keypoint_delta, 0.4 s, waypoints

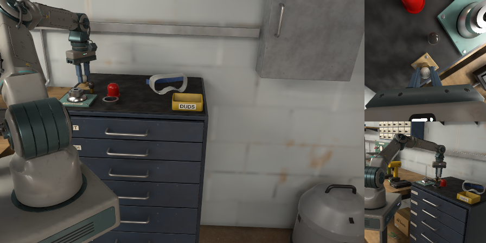R -395 388 1204, 0 100 0, -58 0 -82, 24. Base. Camera 425, 1 43 90, 100 -3 0

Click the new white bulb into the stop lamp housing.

R501470500495500496501500504 B501500500
